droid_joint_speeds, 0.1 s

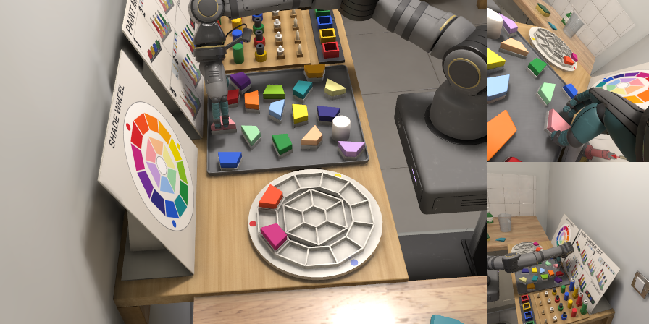R joints 44 73 82 59 -36 84 -78, 559 -1 46, 0 -1 -100, -1 100 -1, 37, tips 13 14 104, 18 64 105, 3 64 105. Torso joints 539. Base. Camera 468 880 865, 5 -67 -74, -100 2 -8

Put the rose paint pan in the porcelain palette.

[0.02, 0.05, -0.05, 0.07, -0.01, -0.09, -0.03, 0.54, 0.000, 0.000, 0.000, 0.000, 0.000, 0.000, 0.000, 0.000, 0.000, 0.000, 0.000, 0.000, 0.00]
